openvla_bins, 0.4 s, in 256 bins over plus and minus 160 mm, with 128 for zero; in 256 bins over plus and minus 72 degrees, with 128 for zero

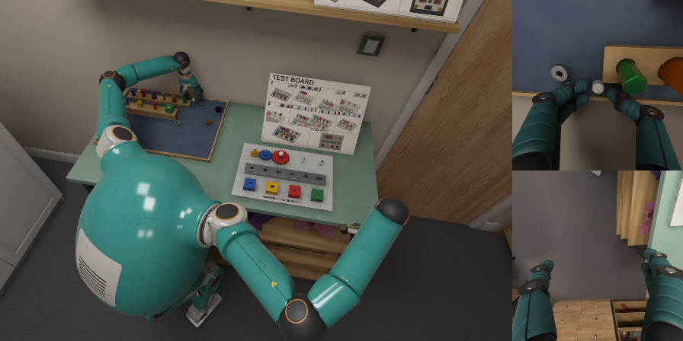R 287 234 858, -6 60 80, 17 -78 60, 126, tips 0 -75 146, 12 74 147, -12 74 147. L -311 -365 1496, 4 45 89, -98 -15 11, 24, tips 0 21 145, 12 -21 147, -12 -20 147. Base. Camera 1824, 5 -60 -80

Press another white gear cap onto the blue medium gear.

128 128 128 128 128 128 255 128 128 128 128 128 128 128 128 128 127 130 127 114 127 140 51 128 128 128 128 128 128 128 128 128 128 128 128
